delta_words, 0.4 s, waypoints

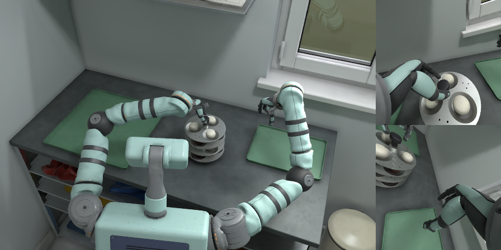R 296 957 1068, 0 100 0, -39 0 92, 42, tips 12 2 104, 13 76 105, 5 36 62. L 62 957 1070, 48 88 1, 1 0 -100, 22, tips 13 -15 104, 13 -63 105, 5 -36 62. Base. Camera 1155, 0 68 73, 100 0 0

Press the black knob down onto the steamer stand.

R down 1 tipaway 0 close 1t500500500i500500500m500500500 L down 9 away 2 tipaway 0 close 1t500499500i500501500m500500500 B500500500
